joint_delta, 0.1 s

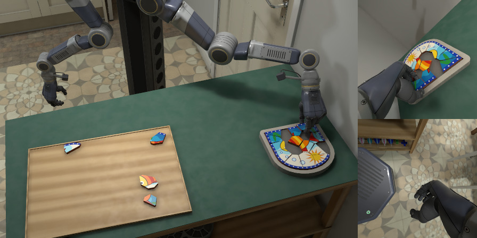R joints 87 -23 -23 79 -7 -57 -62, 171 -294 545, -56 0 -83, 83 0 -56, 32, tips 15 23 124, 21 70 125, 4 70 125, -12 70 122, -28 73 109. L joints 99 62 -2 31 35 -76 -64, 96 813 856, 0 -1 -100, -80 -60 0, 15, tips 15 -27 124, 15 -68 125, 6 -45 62, -10 -43 56, -22 -42 51. Torso joints 570. Base. Camera 1174 929 1984, -59 -34 -74, -49 87 -2

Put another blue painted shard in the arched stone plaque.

R500500500500500500500499t500499500i500500500m500500500r500500500l500500500 L500499500501500500500501t500501500i501498500m500501501r500501500l501501501 B500500500
